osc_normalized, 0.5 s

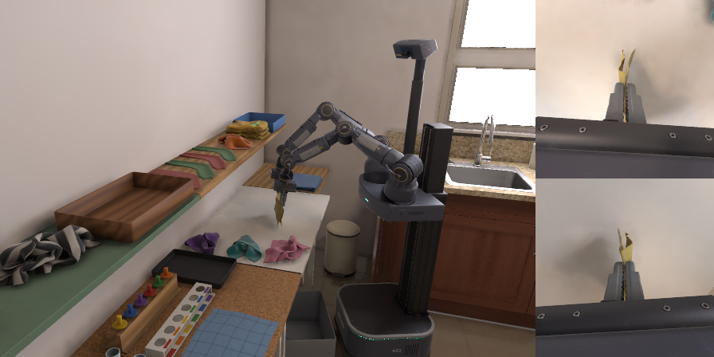R 592 -204 890, 10 1 -100, -100 0 -10, 3. L 592 -21 890, 10 0 -99, 99 0 10, 3. Base. Camera 808 1821 1670, -7 -94 -33, -100 7 1

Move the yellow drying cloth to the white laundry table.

[-0.261, -0.002, -0.273, -0.004, -0.189, 0.000, 0.90, -0.265, 0.000, -0.272, -0.004, -0.196, 0.002, 0.89, 0.000, 0.000, 0.000]
